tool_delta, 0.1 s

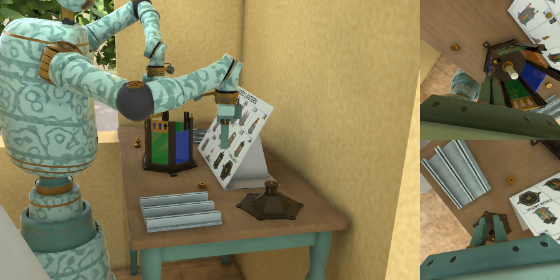R 50 373 1189, 0 100 0, 4 0 100, 17. L -190 361 1564, -1 100 -1, 68 0 -73, 3. Base. Camera 1336, 1 29 96, 100 -2 0

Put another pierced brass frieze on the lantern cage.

R500500500500500500500 L500500516500501500497 B500500500
